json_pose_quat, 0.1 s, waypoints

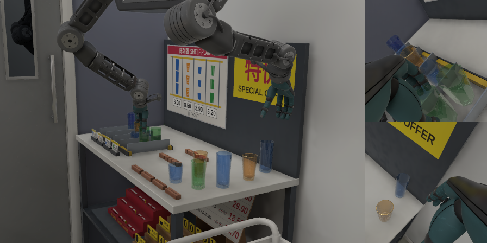R 194 -284 269, -13 20 -97, 99 -2 -14, 96, tips 15 -12 123, 21 106 124, 4 106 125, -13 107 122. L 278 401 99, 1 -2 -100, -67 -75 1, 47, tips 15 -15 124, 24 -77 125, 5 -77 125, -11 -43 56. Base. Camera -1003 -910 519, 75 63 -20, 65 -76 1
{"right": {"position": [0.194, -0.284, 0.269], "rotation": [0.121, -0.713, -0.690, -0.024], "gripper": 0.096, "thumb": [0.015, -0.012, 0.123], "index": [0.021, 0.106, 0.124], "middle": [0.004, 0.106, 0.125], "ring": [-0.013, 0.107, 0.122]}, "left": {"position": [0.278, 0.401, 0.099], "rotation": [0.009, 0.934, -0.356, 0.011], "gripper": 0.047, "thumb": [0.015, -0.015, 0.124], "index": [0.024, -0.077, 0.125], "middle": [0.005, -0.077, 0.125], "ring": [-0.011, -0.043, 0.056]}, "base": [0.000, 0.000, 0.000]}

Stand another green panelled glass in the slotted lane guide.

{"right": {"position": [0.194, -0.284, 0.270]}, "left": {"position": [0.277, 0.403, 0.089], "rotation": [0.009, 0.934, -0.357, 0.011], "gripper": 0.032, "thumb": [0.017, -0.030, 0.122], "index": [0.023, -0.067, 0.124], "middle": [0.005, -0.070, 0.123]}}
